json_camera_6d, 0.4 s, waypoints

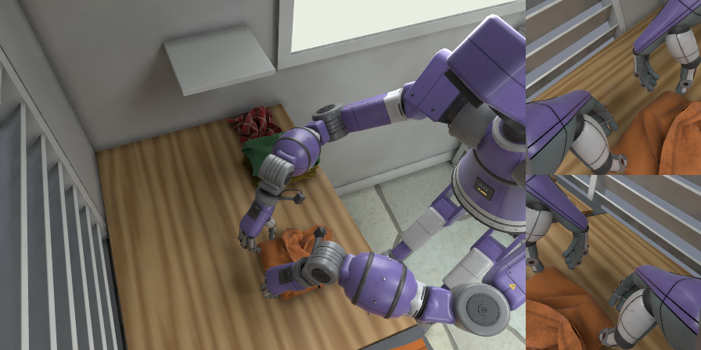R 3 183 1083, 21 64 74, -77 57 -28, 37, tips 15 21 125, 21 73 125, 4 73 125, -12 73 121. L 55 277 1008, 14 48 87, 99 -13 -8, 37, tips 15 -21 124, 21 -72 125, 4 -73 125, -12 -73 121. Base. Camera 1823, 0 -62 -78
{"right": {"position": [0.003, 0.183, 1.083], "rotation": [0.604, 0.515, -0.609, -0.770, 0.575, -0.278], "gripper": 0.037, "thumb": [0.015, 0.021, 0.125], "index": [0.021, 0.073, 0.125], "middle": [0.004, 0.073, 0.125], "ring": [-0.012, 0.073, 0.121]}, "left": {"position": [0.055, 0.277, 1.008], "rotation": [-0.071, -0.867, 0.494, 0.988, -0.128, -0.084], "gripper": 0.037, "thumb": [0.015, -0.021, 0.124], "index": [0.021, -0.072, 0.125], "middle": [0.004, -0.073, 0.125], "ring": [-0.012, -0.073, 0.121]}, "base": [0.000, 0.000, 0.000]}

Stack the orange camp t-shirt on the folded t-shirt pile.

{"right": {"position": [0.000, 0.210, 1.111], "rotation": [0.603, 0.517, -0.608, -0.768, 0.581, -0.268], "gripper": 0.037, "thumb": [0.015, 0.021, 0.124], "index": [0.021, 0.073, 0.125], "middle": [0.004, 0.074, 0.125], "ring": [-0.012, 0.073, 0.121]}, "left": {"position": [0.052, 0.301, 1.040], "rotation": [-0.073, -0.866, 0.494, 0.986, -0.137, -0.094], "gripper": 0.037, "thumb": [0.015, -0.020, 0.124], "index": [0.021, -0.072, 0.125], "middle": [0.004, -0.073, 0.125], "ring": [-0.012, -0.073, 0.121]}, "base": [0.000, 0.000, 0.000]}
